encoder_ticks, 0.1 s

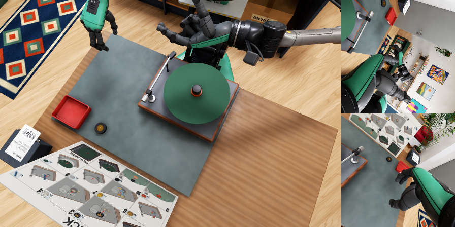R joints 85 73 -57 133 -111 90 -121, 441 -231 1049, 0 0 -100, 100 -7 0, 52, tips 15 13 125, 24 80 126, 7 80 125, -10 40 66, -21 39 60. L joints 89 66 -70 123 -22 33 -89, 415 10 1225, -19 -85 50, -39 53 75, 96, tips 15 12 123, 23 -106 124, 6 -106 125, -10 -40 66, -22 -39 60. Torso joints 231. Base. Camera 745 163 1588, -25 -18 -95, -40 92 -6
3017,2883,1403,3563,786,3074,675,52,15,13,125,24,80,126,7,80,125,-10,40,66,-21,39,60,3058,2804,1249,3442,1798,2422,1038,96,15,12,123,23,-106,124,6,-106,125,-10,-40,66,-22,-39,60,231,0,0,2048

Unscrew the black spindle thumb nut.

3016,2883,1403,3563,786,3073,675,52,15,13,125,24,80,126,7,80,125,-10,40,67,-21,39,60,3177,2772,1151,3439,1609,2498,939,96,15,12,123,23,-106,124,6,-106,125,-10,-40,66,-21,-39,60,231,0,0,2048
